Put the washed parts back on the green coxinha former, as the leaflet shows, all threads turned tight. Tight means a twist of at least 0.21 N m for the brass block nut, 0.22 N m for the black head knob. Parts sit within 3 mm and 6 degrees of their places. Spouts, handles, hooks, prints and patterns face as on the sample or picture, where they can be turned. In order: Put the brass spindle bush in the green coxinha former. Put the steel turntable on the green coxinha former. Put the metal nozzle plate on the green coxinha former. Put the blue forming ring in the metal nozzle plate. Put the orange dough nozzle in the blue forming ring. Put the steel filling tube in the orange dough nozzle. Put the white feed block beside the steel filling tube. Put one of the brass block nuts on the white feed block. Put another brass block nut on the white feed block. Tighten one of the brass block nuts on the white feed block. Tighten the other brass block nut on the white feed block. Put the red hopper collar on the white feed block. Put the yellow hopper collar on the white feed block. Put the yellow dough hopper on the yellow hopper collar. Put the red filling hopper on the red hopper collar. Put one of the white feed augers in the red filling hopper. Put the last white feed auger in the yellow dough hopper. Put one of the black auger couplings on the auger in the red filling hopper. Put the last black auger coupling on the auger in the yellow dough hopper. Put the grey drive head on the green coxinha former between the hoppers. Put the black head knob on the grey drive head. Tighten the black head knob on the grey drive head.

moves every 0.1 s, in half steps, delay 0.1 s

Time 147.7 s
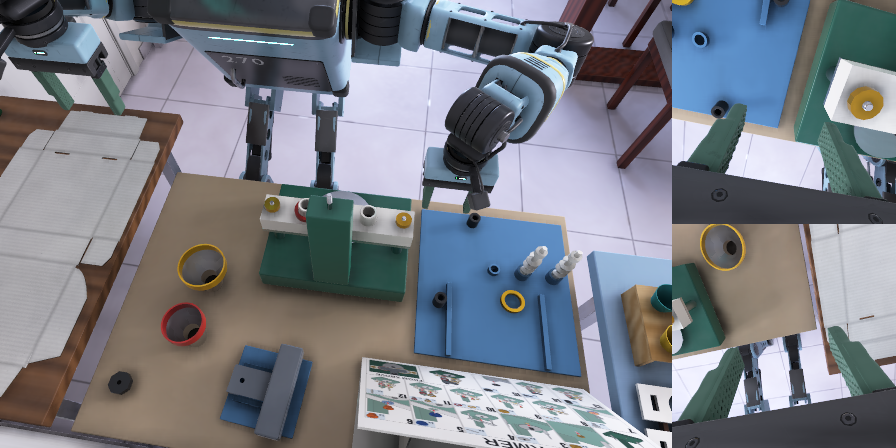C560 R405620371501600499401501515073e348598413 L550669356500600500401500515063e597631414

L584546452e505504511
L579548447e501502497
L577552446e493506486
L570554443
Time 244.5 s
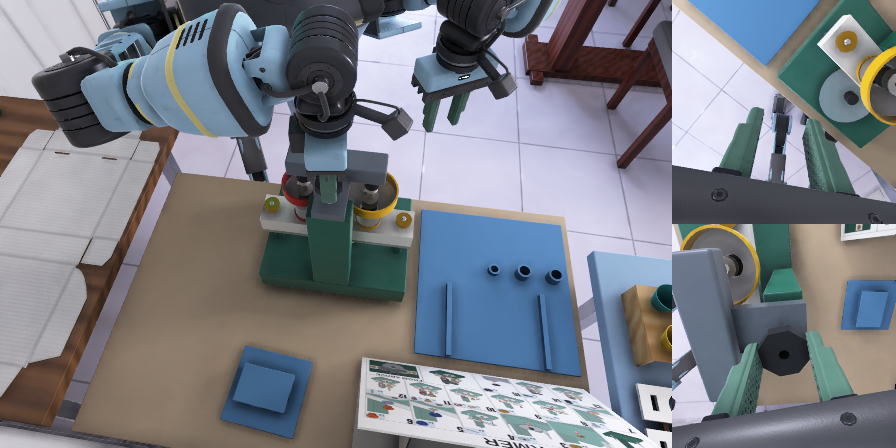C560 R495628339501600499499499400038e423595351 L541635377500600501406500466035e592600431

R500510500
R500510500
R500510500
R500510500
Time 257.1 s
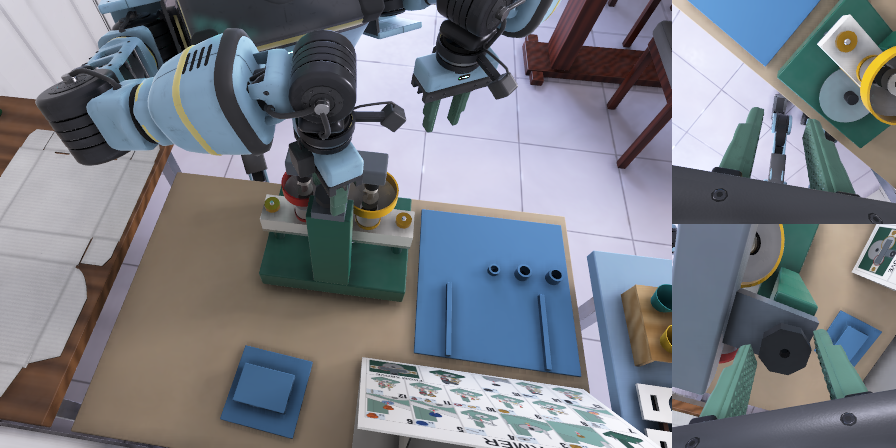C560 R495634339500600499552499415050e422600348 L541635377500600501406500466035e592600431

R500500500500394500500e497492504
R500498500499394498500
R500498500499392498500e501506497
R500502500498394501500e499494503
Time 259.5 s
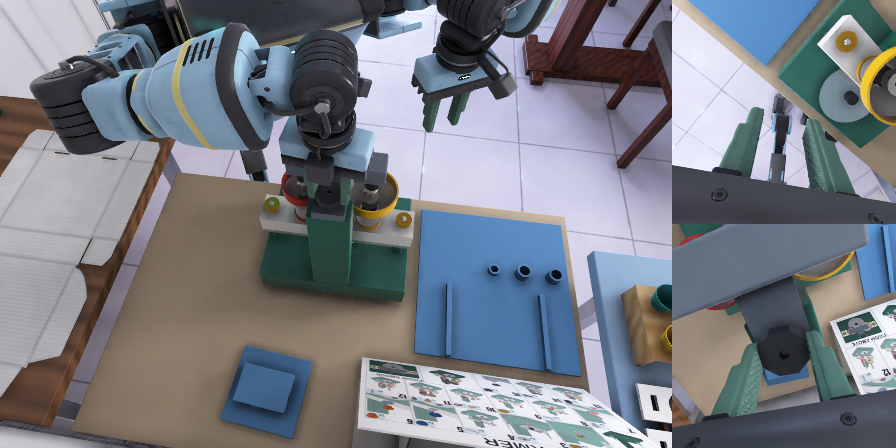C560 R495634339500600499593499463038e421597350 L541635377500600501406500466035e592600431

R500500500500608500500e496480511
R500500500500606500500
R500500500500606500500e496482511
R500500500499606498500
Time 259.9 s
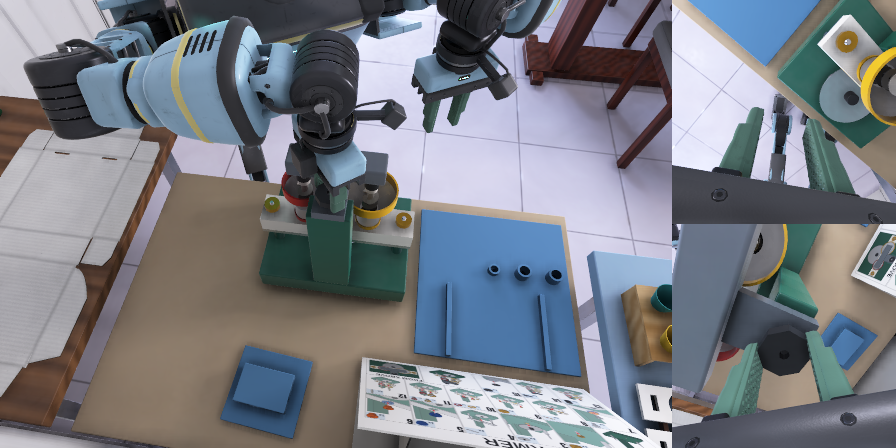C560 R495634339500600499540499408038e421593352 L541635377500600501406500466035e592600431

R500500500500606500500e497478512
R500500500499606498500
R500500500499606498500e498476514
R500500500500606500500
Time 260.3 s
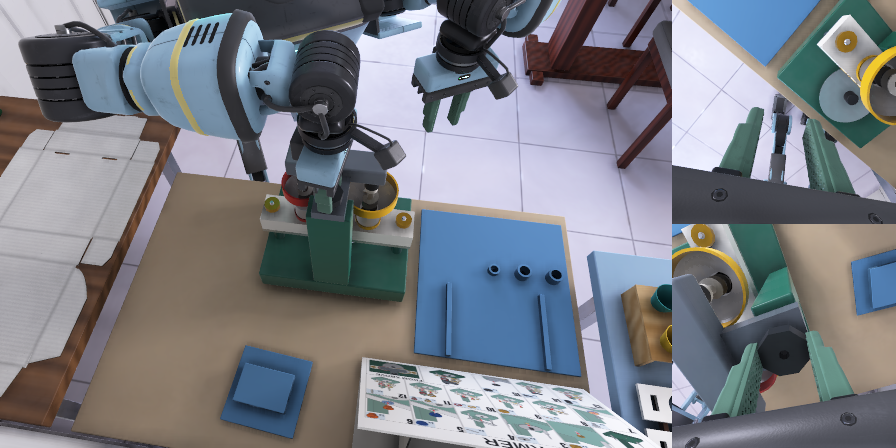C560 R495634339500600499463499407038e420588354 L541635377500600501406500466035e592600431

R500500500500608500500
R500500500500608500500
R501500502500606500500
R501500502500606500500e497502499
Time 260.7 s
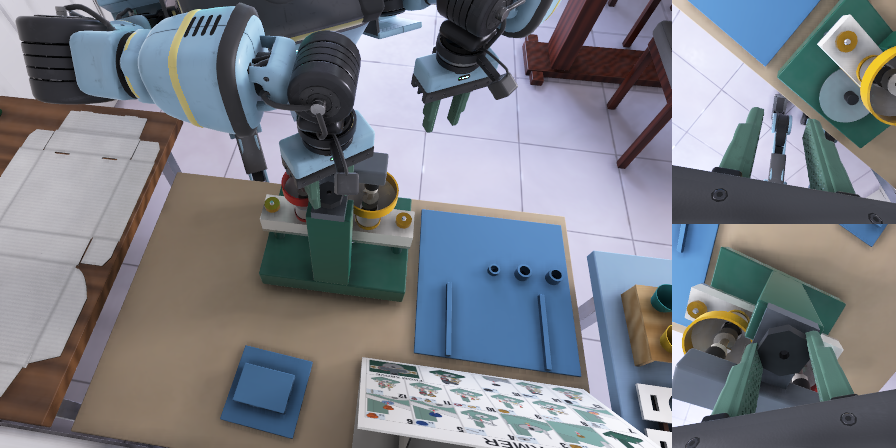C560 R495634338500600499408499461038e421585357 L541635377500600501406500466035e592600431

R501500502499606498500
R501500502499606498500e498506496
R501500502500606500500
R501500502501590497500
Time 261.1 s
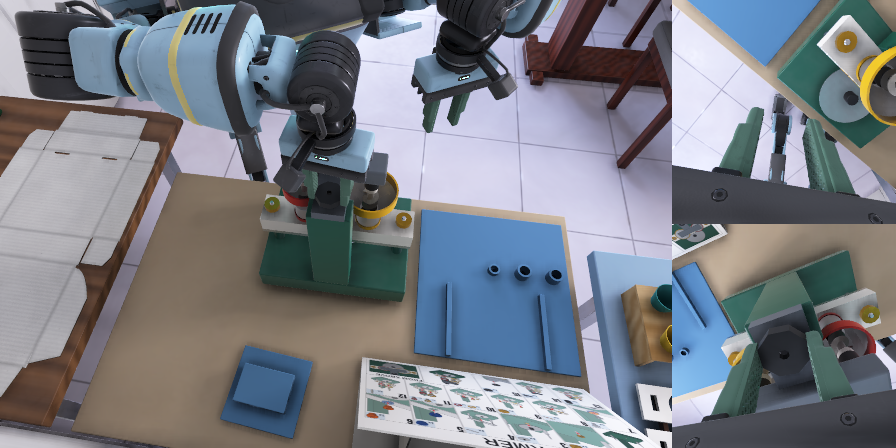C560 R495634338500600499407500537038e421585357 L541635377500600501406500466035e592600431

R501500502499550498500
R501500502500516500500
hold
hold
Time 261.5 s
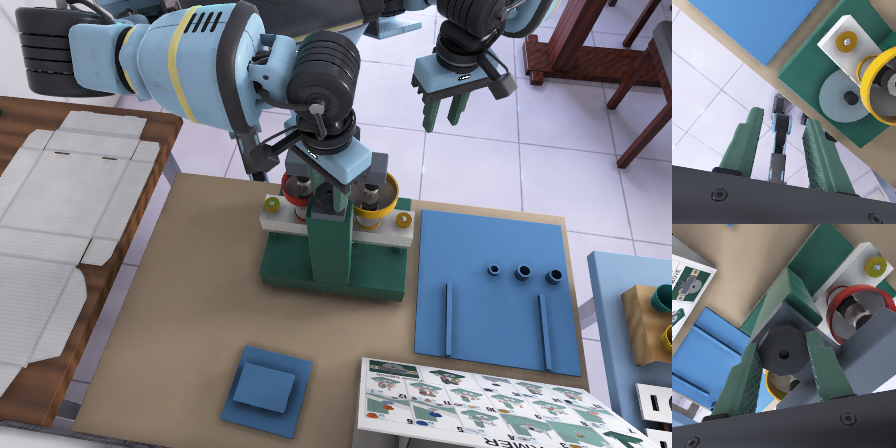C560 R495634339500600499430501572038e421584358 L541635377500600501406500466035e592600431

R501500502500498500512
hold
hold
hold
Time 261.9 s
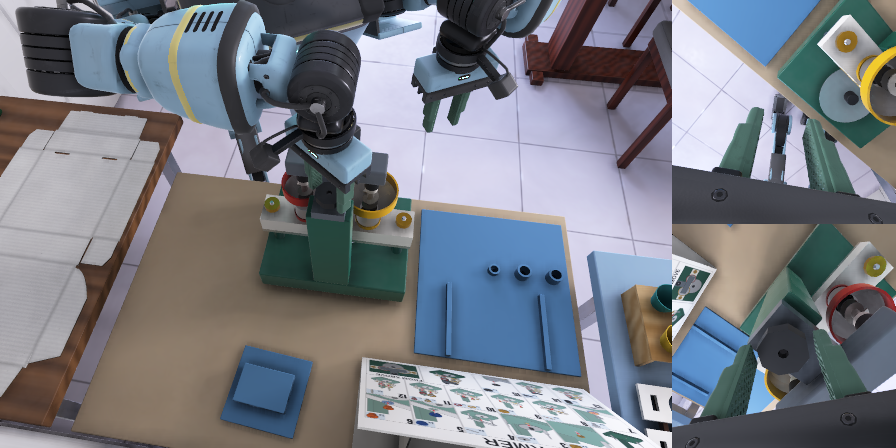C560 R495634339500600499430501572050e421584358 L541635377500600501406500466035e592600431

R499500498500484500500e497514488
R499500498500444500500
R499502498500410500500
R500502500500396500500
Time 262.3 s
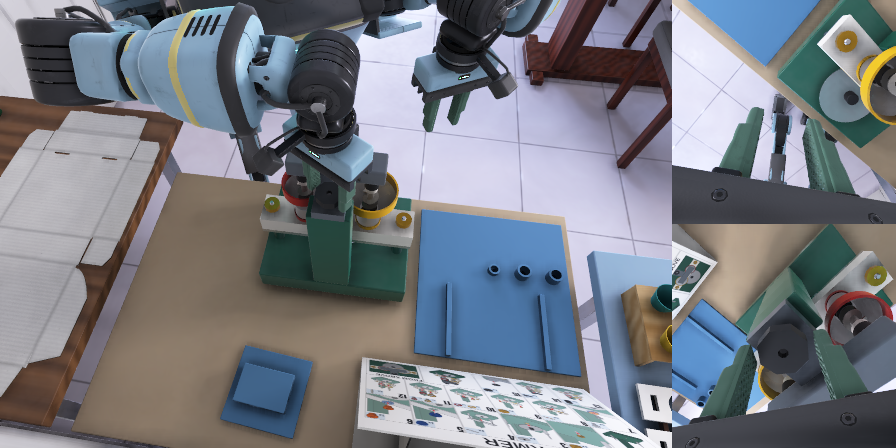C560 R495634339500600499418501558050e420586356 L541635377500600500406500466035e592600431

R501500502500394500500
R500500500500392500500e502518490
R500500500501394502500
R500498500500394500500e503514492
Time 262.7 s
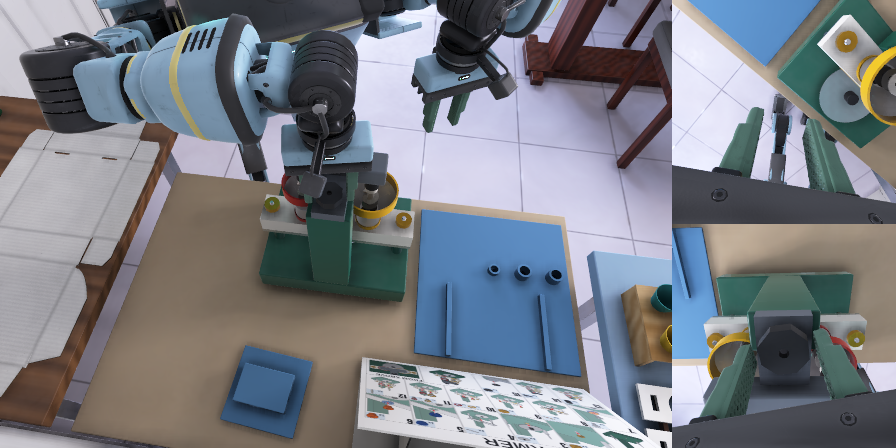C560 R495634339500600499401500484050e420592352 L541635377500600501406500466035e592600431

R500500500500394500500e500508496
R500500500500394500500
R500502500498394501500
R500500500500394500500e503516492
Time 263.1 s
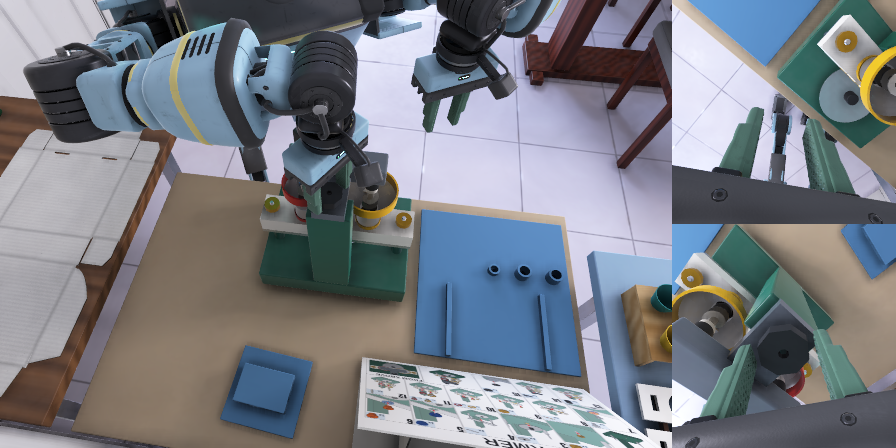C560 R495634339500600499441499419050e421595351 L541635377500600501406500466035e592600431

R499500498500394500500
R500500500500394500500e504514494
R500502500498394501500
R500500500500392500500e505512496
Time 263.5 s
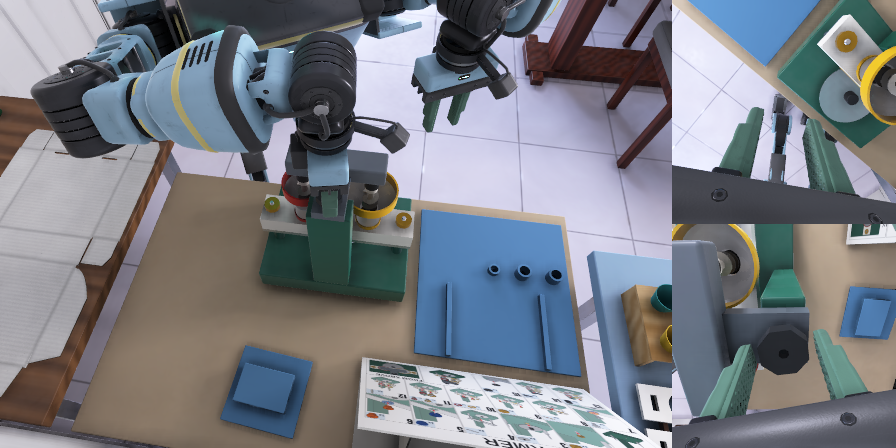C560 R495634339500600499516499401050e421598349 L541635377500600501406500466035e592600431

R500500500500392500500
R500500500500394500500e502502499
R500500500498394501500
R500500500498394501500e497490504
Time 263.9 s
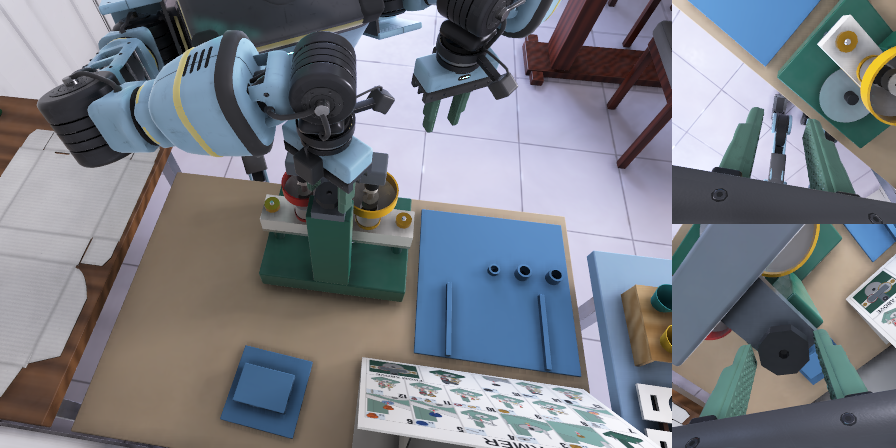C560 R495634339500600499581499442050e422601348 L541635377500600501406500466035e592600431

R501502502500394500500
R500498500500394500500e497504499
R500500500500394500500e500500500
R500500500500394500500e499492503
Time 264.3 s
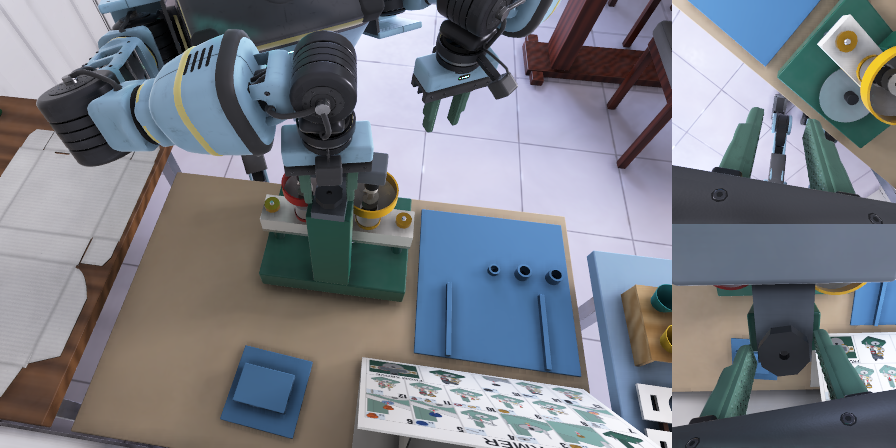C560 R495634339500600499599500516050e422601348 L541635377500600501406500466035e592600431

R500500500500410500500
R500500500500450500500
hold
R500500500
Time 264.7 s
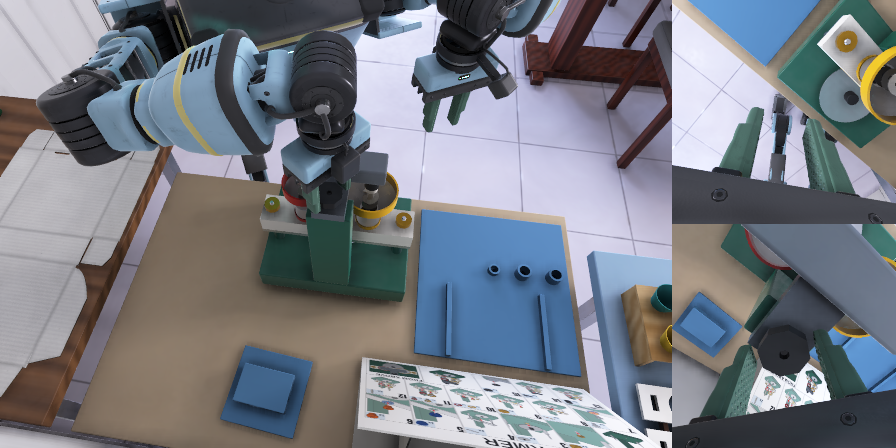C560 R495634339500600499572501569050e422601348 L541635377500600501406500466035e592600431

hold
R500500500500500500460
R500500500500500500460
R500500500500500500460
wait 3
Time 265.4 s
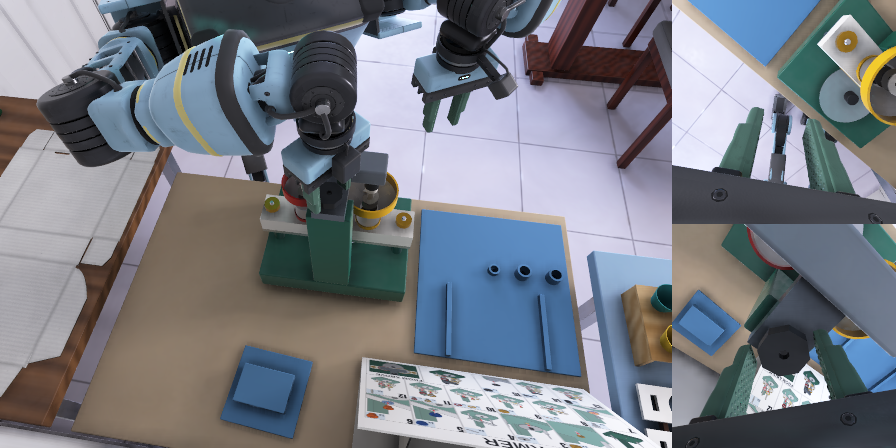C560 R495634339500600499571501570043e422601348 L541635377500600501406500466035e592600431

R500500500500500500490
R500500500500500500490
R500500500500516500490
R500500500500556500500e495490504
R500500500500592500500
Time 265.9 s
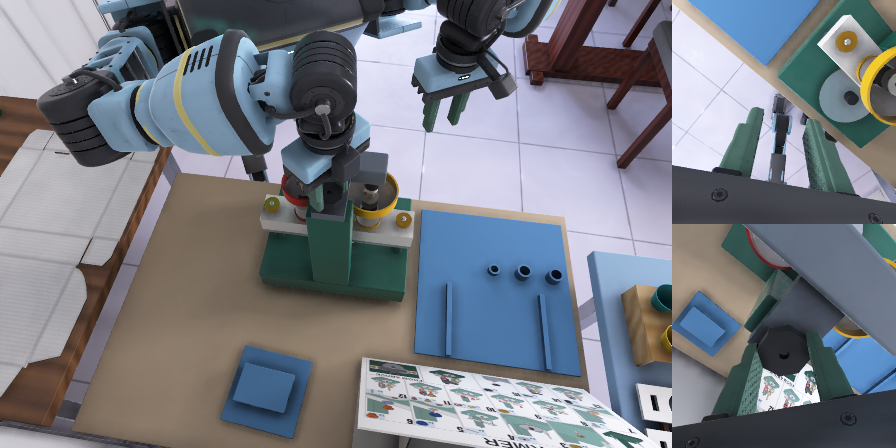C560 R495634339500600499574501567038e422601348 L541635377500600501406500466035e592600431

R500500500500606500500e495480509
R500500500500606500500
R500500500500606500500
R500500500500606500500e497482508
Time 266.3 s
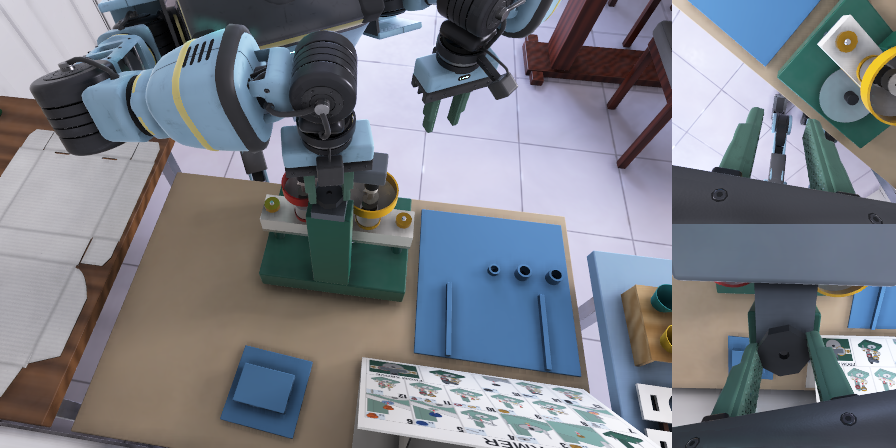C560 R495634339500600499600500501038e421597350 L541635377500600501406500466035e592600431

R500500500500606500500
R500500500500606500500e496478511
R500500500500606500500
R500500500500606500500e497480512
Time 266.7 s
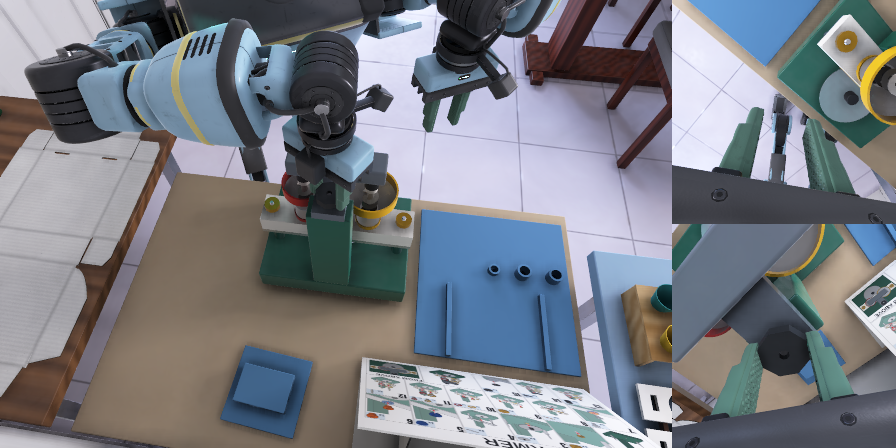C560 R495634339500600499572499430038e421593352 L541635377500600501406500466035e592600431

R500500500500608500500
R500500500500608500500e497480512
R500500500499606498500
R500500500500606500500e498478514
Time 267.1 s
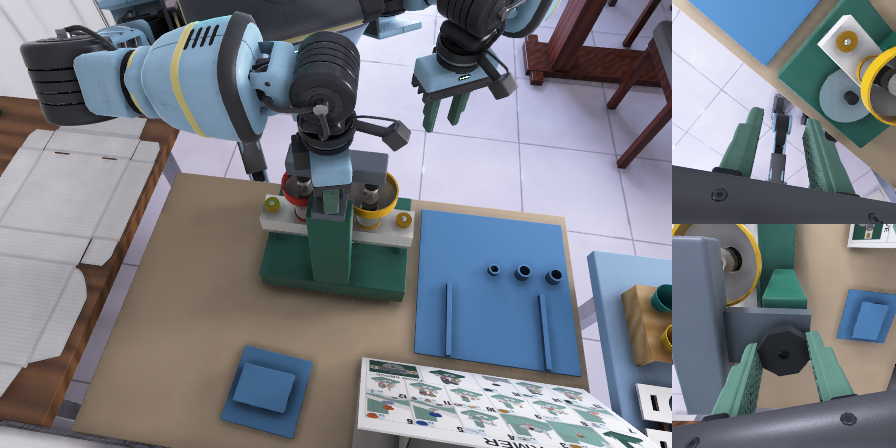C560 R495634339500600499501499400038e420589354 L541635377500600501406500466035e592600431

R500500500500606500500
R500500500500606500500
R500500500500606500500
R500500500500606500500e498494505
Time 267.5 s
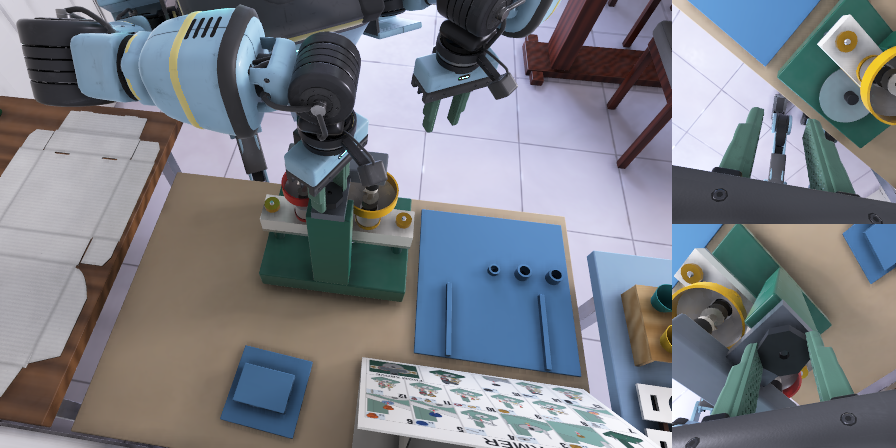C560 R495634339500600499430499428038e421585357 L541635377500600501406500466035e592600431

R500500500500606500500e498504496
R501500502500606500500
R501500502500608500500e497502499
R501500502500608500500
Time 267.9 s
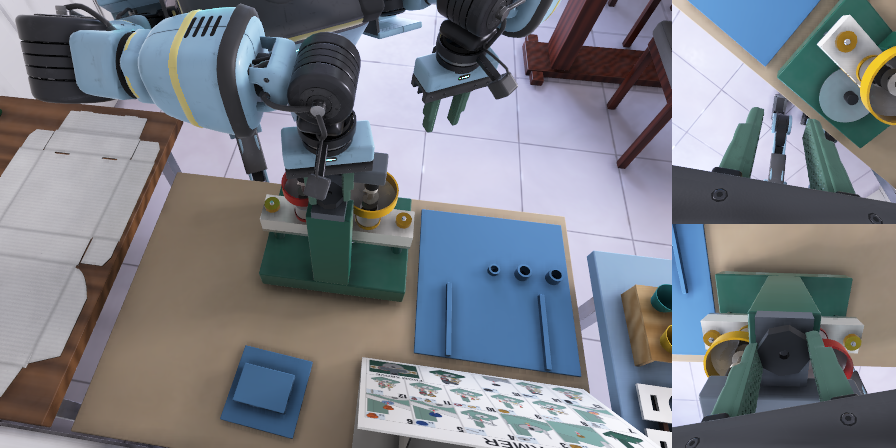C560 R495634338500600499400500498038e421584357 L541635377500600501406500466035e592600431

R501500502500606500500e499504498
R501500502500590500500
R501500502500550500500
hold
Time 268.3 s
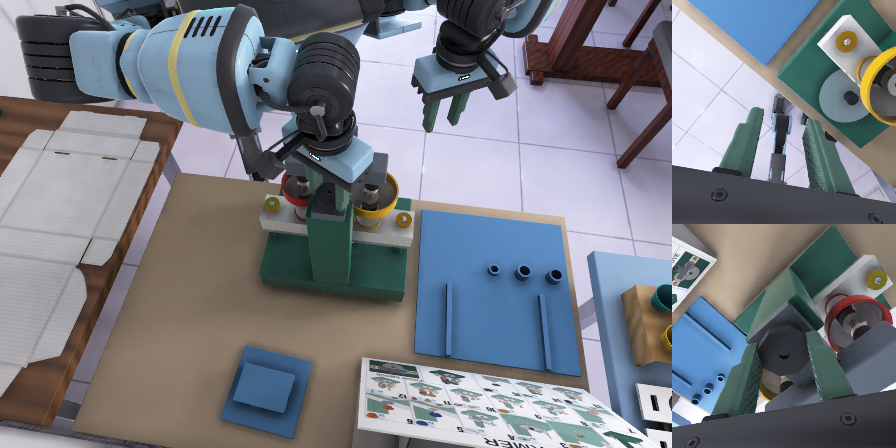C560 R495634339500600499425500567038e420585357 L541635377500600501406500466035e592600431

hold
R501500502500500500512
hold
hold
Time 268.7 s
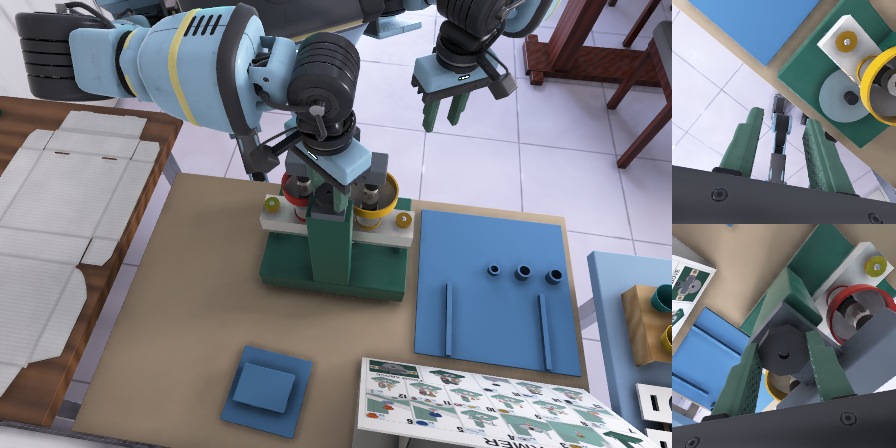C560 R495634339500600499430501572045e420584357 L541635377500600501406500466035e592600431

hold
R499500498500496500500
R499500498500464500500e499524483
R500500500500424500500
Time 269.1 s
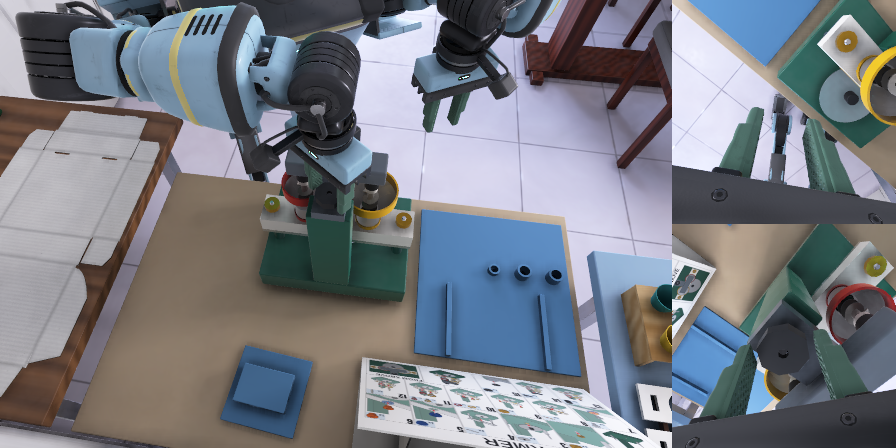C560 R495634339500600499430501571050e420584357 L541635377500600501406500466035e592600431

R499502498500400500500
R500500500500394500500
R500500500500394500500e502518490
R500500500500394500500
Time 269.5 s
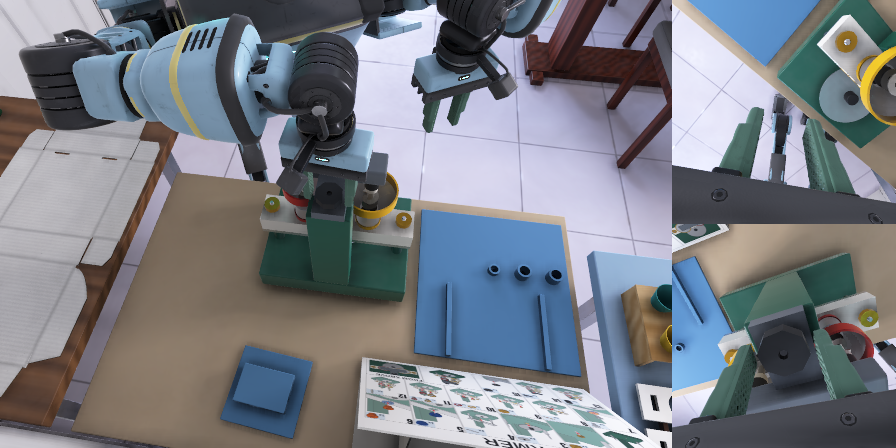C560 R495634339500600499401500513050e420591353 L541635377500600501406500466035e592600431

R500500500500394500500e502510495
R500502500500394500500
R500500500498394501500e502510495
R500500500498394501500
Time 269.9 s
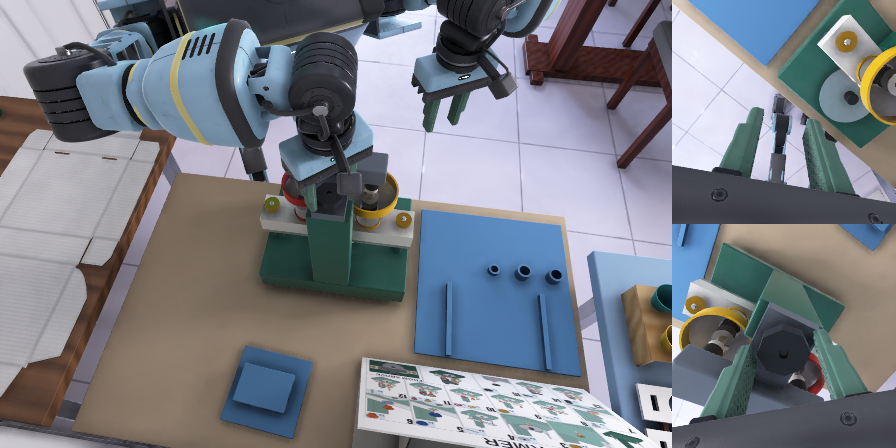C560 R495634339500600499420500440050e421594351 L541635377500600501406500466035e592600431

R500500500500392500500e504512494
R500502500501392502500
R500500500500394500500
R500500500500394500500e504514494
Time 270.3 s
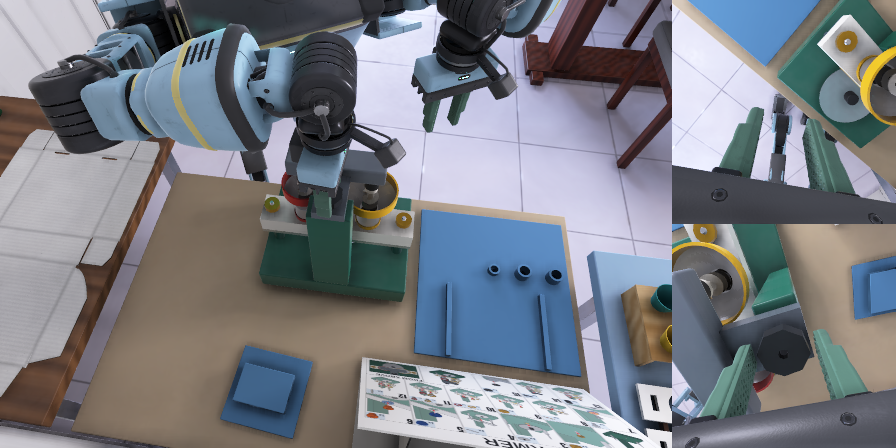C560 R495634339500600499487499401050e421597350 L541635377500600501406500466035e592600431

R500500500500394500500
R500500500498394501500e503510496
R500500500500394500500e502502499
R500500500500394500500
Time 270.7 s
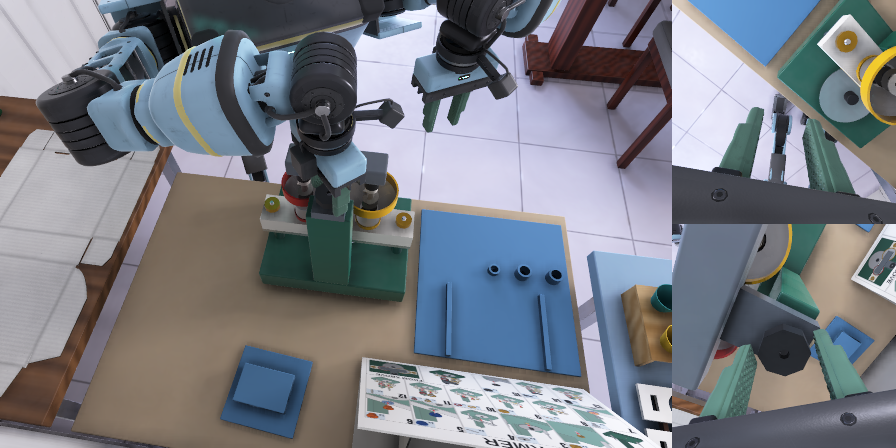C560 R495634339500600499561499420050e422601348 L541635377500600501406500466035e592600431

R500500500500394500500e501494502
R500502500500394500500e499492503
R500498500500394500500
R500500500500394500500e500500500
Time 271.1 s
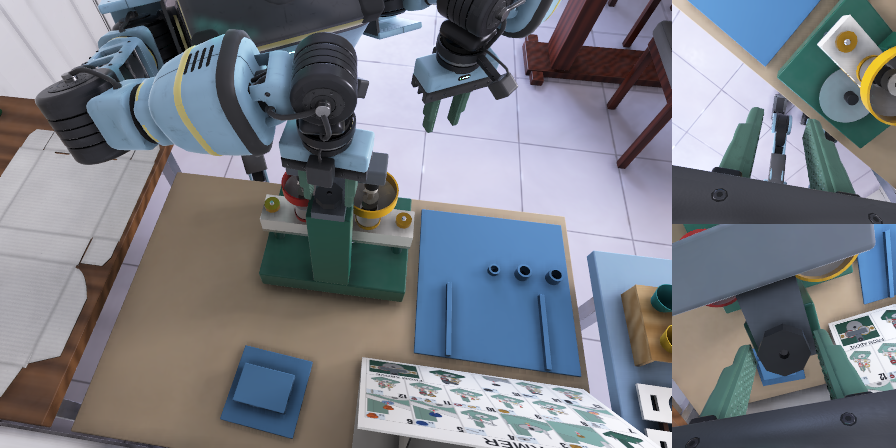C560 R495634339500600499599500486050e422600349 L541635377500600501406500466035e592600431

R500500500500394500500e497492504
R500500500500396500500
R500500500500428500500
R500500500500470500500
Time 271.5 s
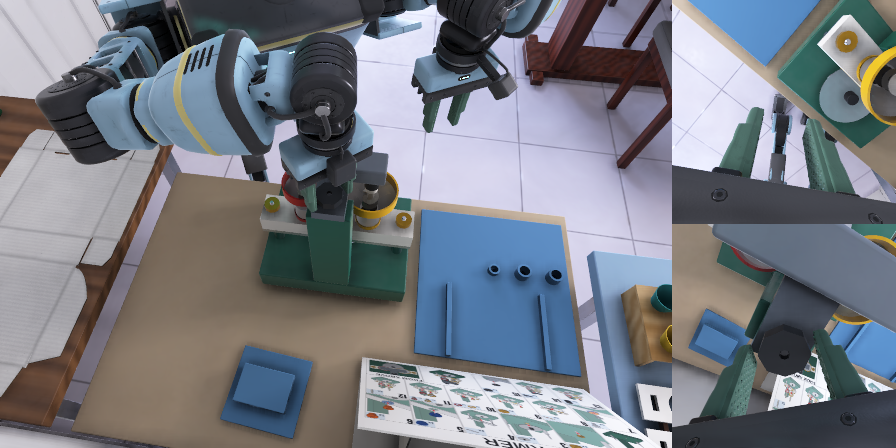C560 R495634339500600499580501560050e422601348 L541635377500600501406500466035e592600431

hold
hold
R500500500500502500460
R500500500500500500460
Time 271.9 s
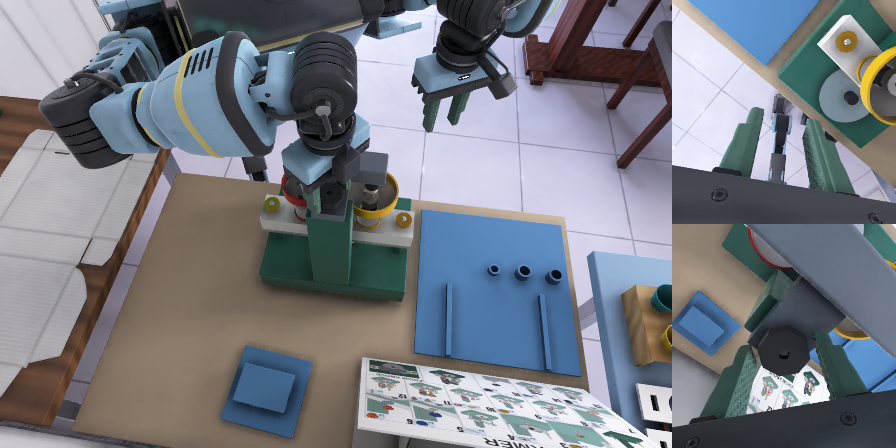C560 R495634339500600499571501570050e422601348 L541635377500600501406500466035e592600431

R500500500500500500460
R500500500500500500490
R500500500500516500490
R500500500500556500490e495488504
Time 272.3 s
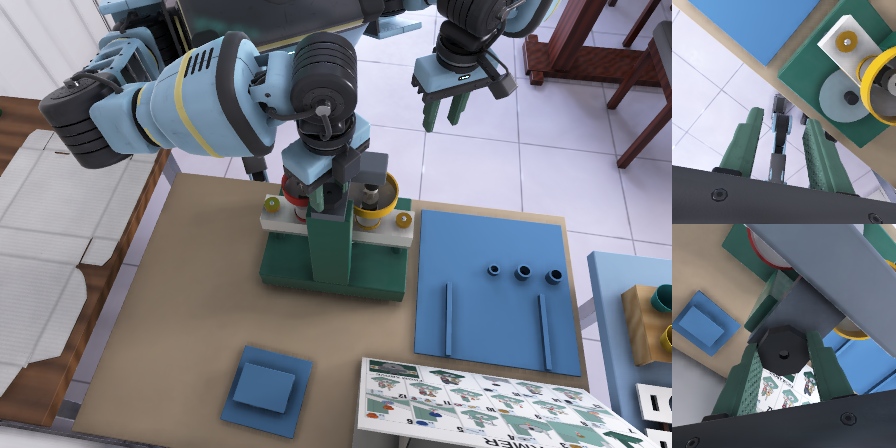C560 R495634339500600499571501570038e422601348 L541635377500600501406500466035e592600431

R500500500500592500500
R500500500500604500500e494482507
R500500500500606500500
R500500500500606500500e495480509
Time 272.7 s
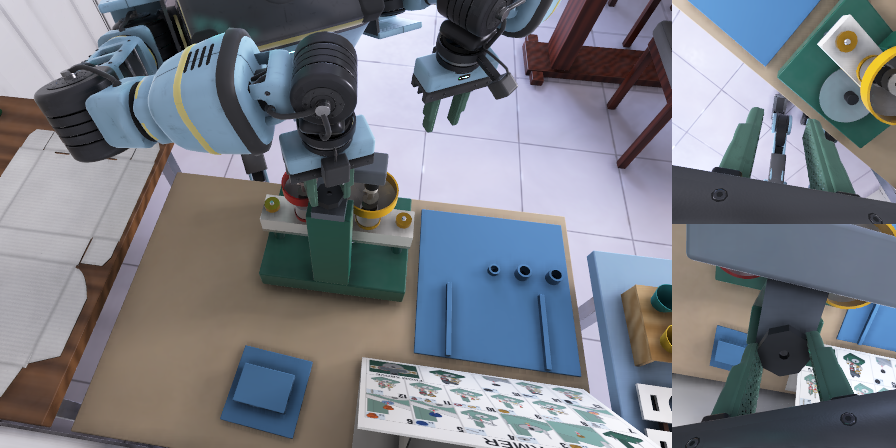C560 R495634339500600499598500521038e421599349 L541635377500600501406500466035e592600431

R500500500500606500500
R500500500500608500500
R500500500500608500500e495482509
R500500500500606500500
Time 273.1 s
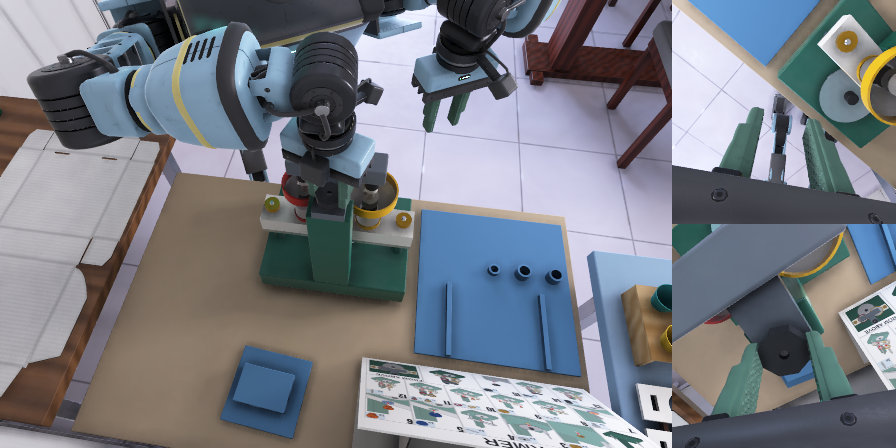C560 R495634339500600499584499446038e421595351 L541635377500600501406500466035e592600431

R500500500500606500500e497478512
R500500500500606500500
R500500500500606500500
R500500500500606500500e497478512
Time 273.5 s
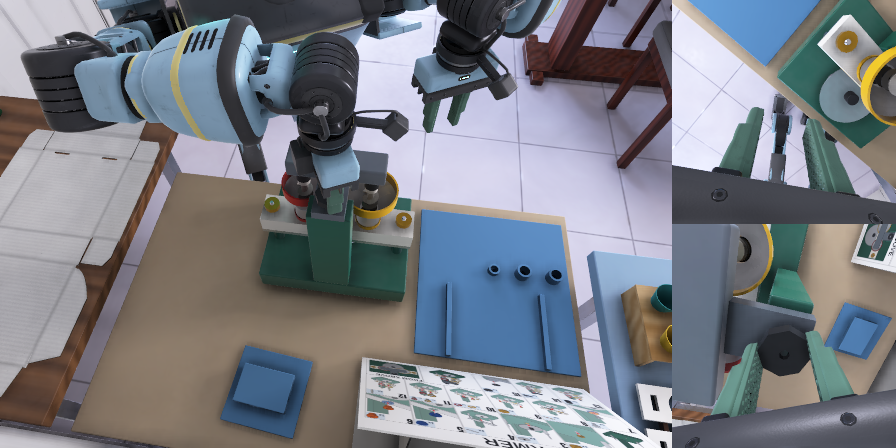C560 R495634339500600499521499402038e420591353 L541635377500600501406500466035e592600431

R500500500500606500500
R500500500500606500500e499476516
R500500500500608500500
R500500500500608500500e499492507
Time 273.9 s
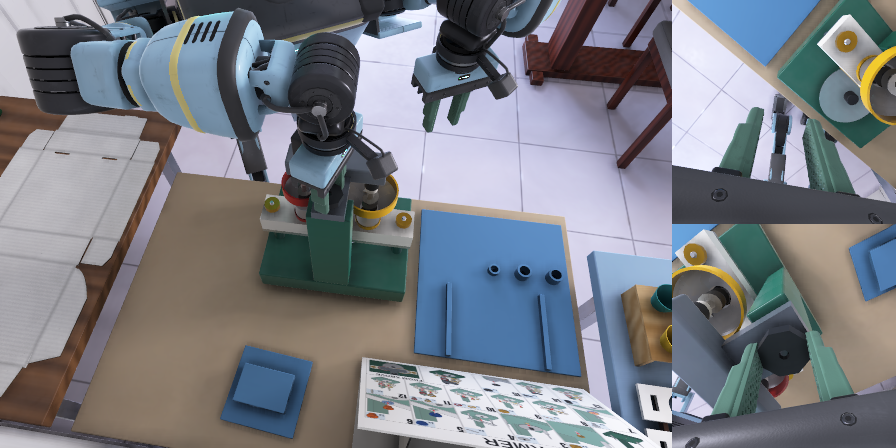C560 R495634339500600499446499416038e420586356 L541635377500600501406500466035e592600431

R500500500500606500500
R500500500500606500500e498498501
R501500502500606500500
R501500502500606500500e499502498
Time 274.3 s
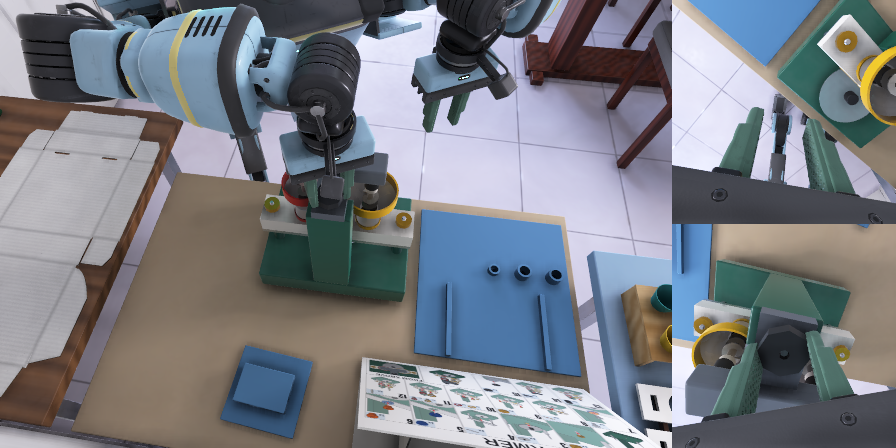C560 R495634338500600499402500479038e420585357 L541635377500600501406500466035e592600431

R501500502500606500500
R501500502500606500500
R501500502500590500500e498506496
R501500502500550500500
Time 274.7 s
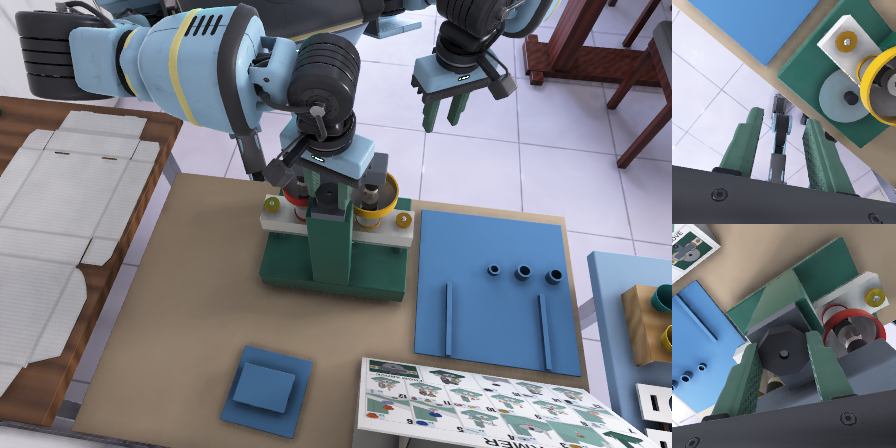C560 R495635338500600499416500554038e421584357 L541635377500600501406500466035e592600431

hold
R501500502500502500500
hold
hold
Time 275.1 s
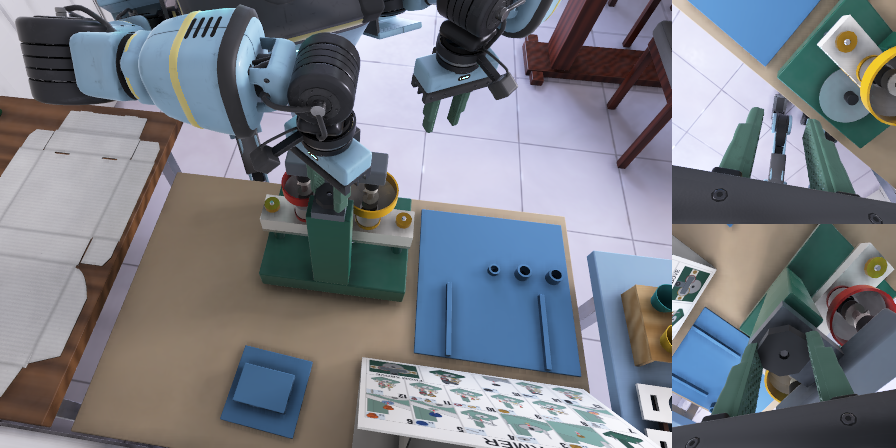C560 R495635339500600499430501572038e420585357 L541635377500600501406500466035e592600431

R501500502500500500512
hold
hold
hold
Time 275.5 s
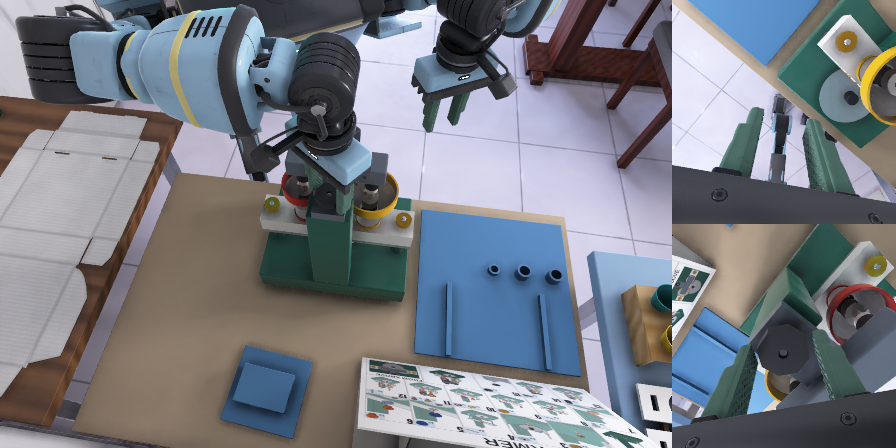C560 R495635339500600499431501572050e420585357 L541635377500600501406500466035e592600431

R499500498500482500500e498516490
R499500498500442500500
R499502498500410500500
R500500500500396500500
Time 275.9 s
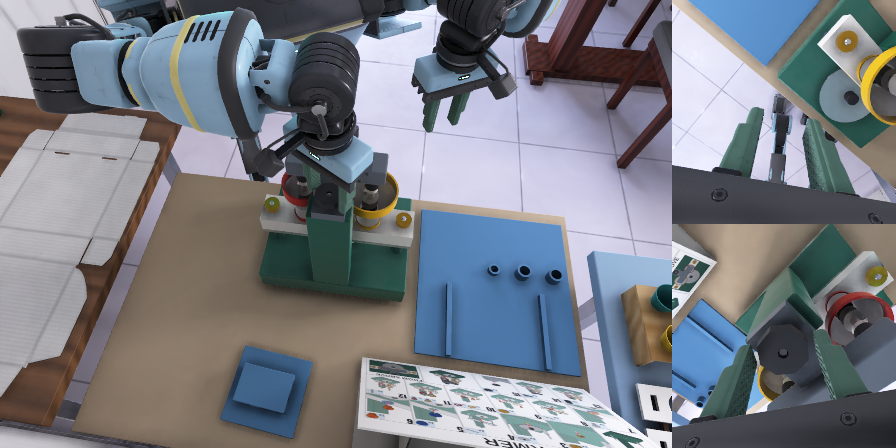C560 R495635339500600499418501558050e420588355 L541635377500600501406500466035e592600431

R500500500500394500500
R500500500500394500500e503520488
R500502500500394500500e502508495
R500500500500394500500
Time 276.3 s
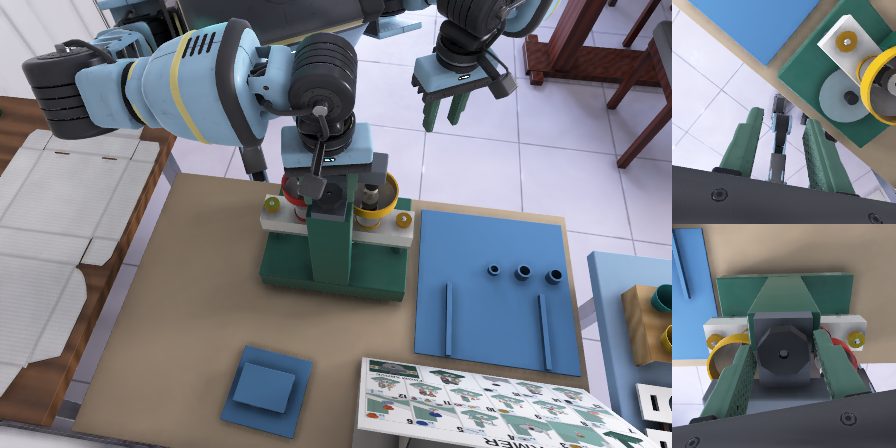C560 R495635339500600499401500484050e420593351 L541635377500600501406500466035e592600431

R500500500500394500500e504512494
R500500500500394500500
R500502500498394501500
R500500500498394501500e504516494
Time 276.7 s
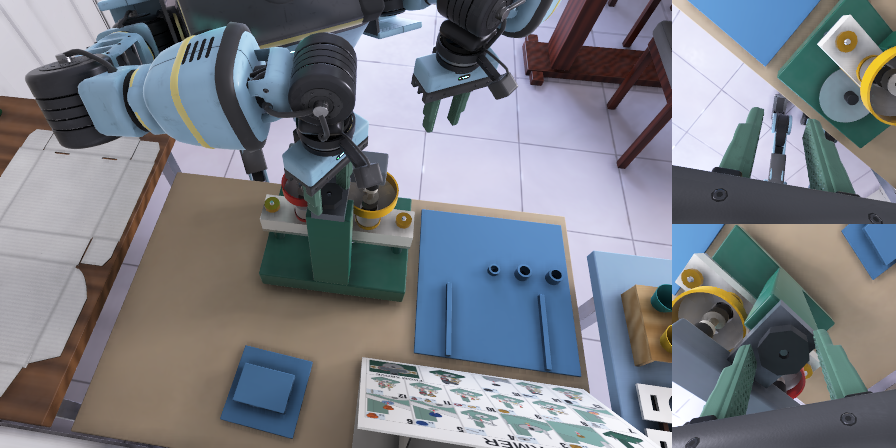C560 R495635339501600499441500419050e421596350 L541635377500600501406500466035e592600431

R500500500501392502500
R500500500501392502500e505512496
R500500500500394500500
R500500500500394500500
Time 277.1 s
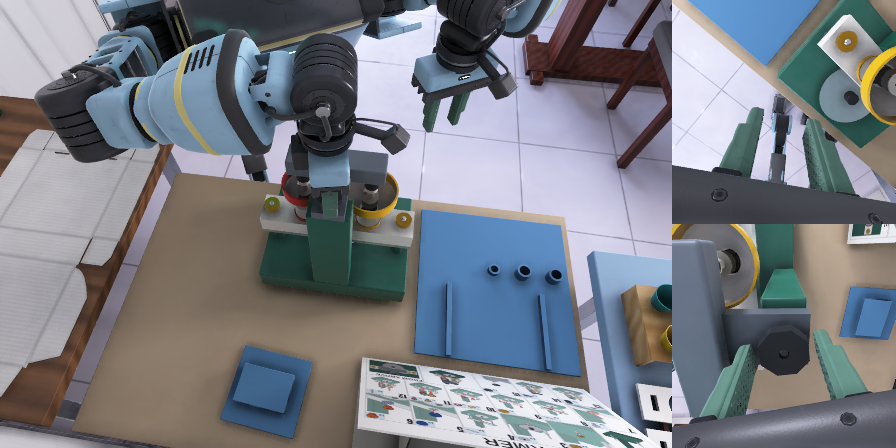C560 R495635339500600499516499401050e422600349 L541635377500600501406500466035e592600431

R500500500500394500500e499506498
R500500500500394500500e496496502
R500500500500394500500e494488505
R500502500500394500500
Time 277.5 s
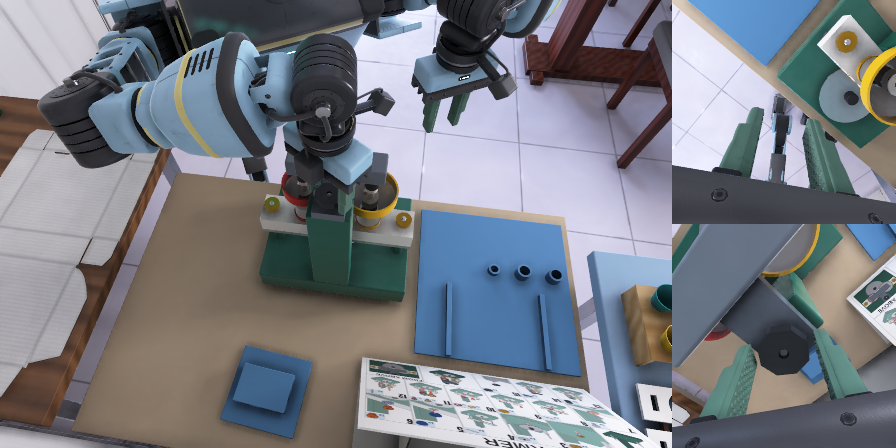C560 R495634339500600499581499441050e422601348 L541635377500600501406500466035e592600431

R500500500500394500500e499506498
R500500500500394500500e496496502
R500500500500394500500e497492504
R500500500500394500500
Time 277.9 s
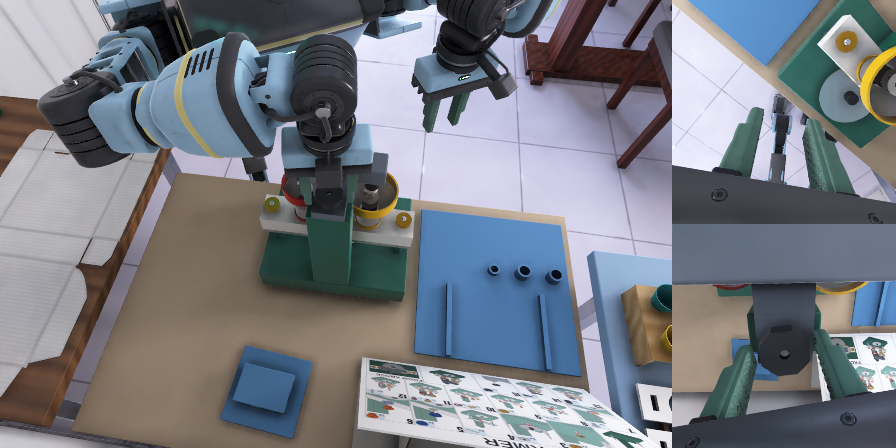C560 R495635339500600499599500516050e422601348 L541635377500600501406500466035e592600431

R500500500500410500500
R500500500500450500500e499504498
R500500500500484500500
hold
